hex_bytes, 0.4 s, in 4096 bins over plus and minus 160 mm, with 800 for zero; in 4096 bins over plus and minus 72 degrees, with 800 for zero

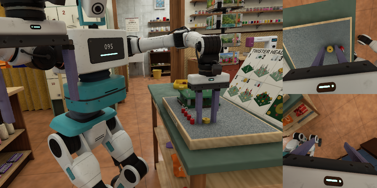R -208 115 361, 0 100 0, -57 0 -82, 128. L 219 284 607, 0 100 0, -100 0 -8, 42. Base. Camera 333, -2 28 96, 100 6 0

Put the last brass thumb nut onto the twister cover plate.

8008008008008008000007FF7FF804800800800F55800800800
